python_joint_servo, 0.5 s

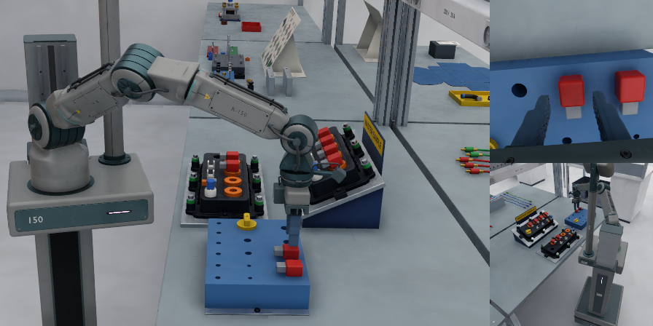R joints -26 56 38 65 -33 69 -12, 517 458 114, -1 -1 -100, 97 -25 0, 44. Torso joints 556. Base. Camera 1747 -28 780, -89 27 -36, 28 96 3
arm.servo_j([-0.459, 0.975, 0.660, 1.142, -0.573, 1.208, -0.218])
arm.gripper.move(0.044)
torso.move(0.556)
base.move(0.000, 0.000, 0.000)

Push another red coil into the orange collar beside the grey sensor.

arm.servo_j([-0.464, 1.008, 0.640, 1.160, -0.586, 1.156, -0.208])
